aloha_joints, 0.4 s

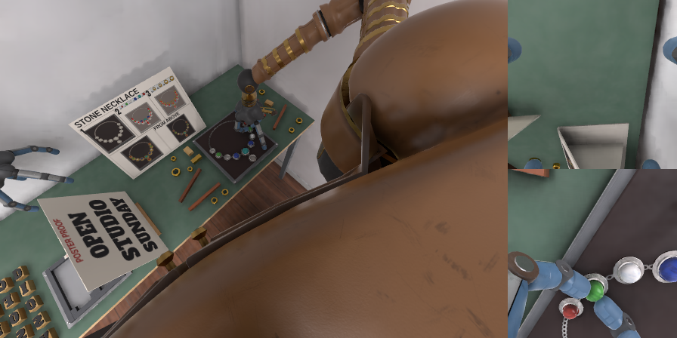R joints 60 95 -130 116 75 -52 -25, 534 -363 33, 0 0 -100, 10 99 0, 14, tips 0 -16 162, 130 0 169, 0 17 162, -130 0 169. L joints 60 72 -84 84 82 -88 -111, 737 417 168, 2 -20 -98, 68 72 -13, 190, tips 0 105 179, 105 0 179, 0 -105 179, -105 0 179. Torso joints 450. Base. Camera 84 -36 810, 31 -25 -92, -61 -79 0
[1.052, 1.260, -1.469, 1.458, 1.431, -1.532, -1.938, 0.97, 0.000, 0.105, 0.179, 0.105, 0.000, 0.179, 0.000, -0.105, 0.179, -0.105, 0.000, 0.179, 1.050, 1.662, -2.273, 2.019, 1.315, -0.901, -0.443, 0.07, 0.000, -0.016, 0.162, 0.130, 0.000, 0.169, 0.000, 0.017, 0.162, -0.130, 0.000, 0.169, 0.450, 0.000, 0.000, 0.000]

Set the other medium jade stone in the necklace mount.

[1.052, 1.260, -1.469, 1.458, 1.431, -1.532, -1.938, 0.97, 0.000, 0.105, 0.179, 0.105, 0.000, 0.179, 0.000, -0.105, 0.179, -0.105, 0.000, 0.179, 1.049, 1.658, -2.276, 2.016, 1.313, -0.900, -0.444, 0.05, 0.000, -0.015, 0.161, 0.134, 0.000, 0.167, 0.000, 0.014, 0.161, -0.133, 0.000, 0.167, 0.450, 0.000, 0.000, 0.000]
